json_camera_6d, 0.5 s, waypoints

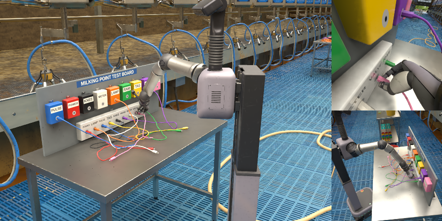R -181 16 2159, -59 68 43, 56 -5 83, 2, tips 11 30 104, 13 51 105, 6 38 52, -9 36 47. Base. Camera 1530, 0 -95 -30
{"arm": {"position": [-0.181, 0.016, 2.159], "rotation": [-0.589, -0.727, 0.352, 0.555, -0.048, 0.830], "gripper": 0.002, "thumb": [0.011, 0.030, 0.104], "index": [0.013, 0.051, 0.105], "middle": [0.006, 0.038, 0.052], "ring": [-0.009, 0.036, 0.047]}, "base": [0.000, 0.000, 0.000]}

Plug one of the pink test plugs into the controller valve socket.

{"arm": {"position": [-0.183, 0.016, 2.160], "rotation": [-0.588, -0.731, 0.347, 0.551, -0.047, 0.833], "gripper": 0.000, "thumb": [0.019, 0.056, 0.091], "index": [0.018, 0.026, 0.092], "middle": [0.006, 0.037, 0.053], "ring": [-0.009, 0.036, 0.047]}, "base": [0.000, 0.000, 0.001]}
